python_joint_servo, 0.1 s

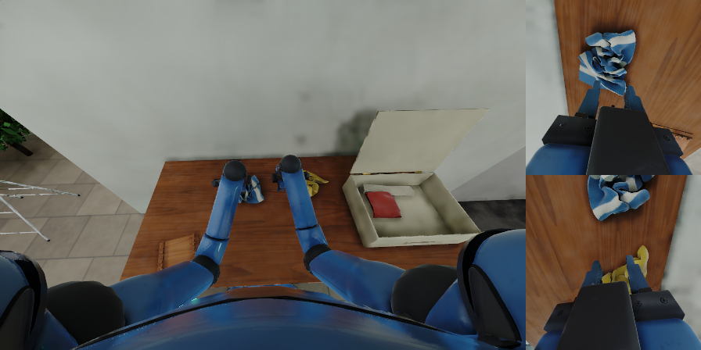R joints -13 15 103 0 -101 -84, 562 -100 182, 29 8 -95, 95 12 29, 45. L joints -20 13 109 -7 -103 -73, 543 73 207, 36 0 -93, -93 1 -36, 45. Torso joints 756. Base. Camera 105 -3 873, 59 -2 -80, -4 -100 0
right.servo_j([-0.234, 0.265, 1.794, 0.006, -1.757, -1.465])
right.gripper.move(0.045)
left.servo_j([-0.355, 0.234, 1.909, -0.125, -1.794, -1.271])
left.gripper.move(0.045)
torso.move(0.756)
base.move(0.000, 0.000, 0.000)

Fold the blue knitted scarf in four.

right.servo_j([-0.294, 0.325, 1.650, -0.019, -1.747, -1.496])
left.servo_j([-0.293, 0.197, 1.949, -0.101, -1.801, -1.324])
left.gripper.move(0.048)
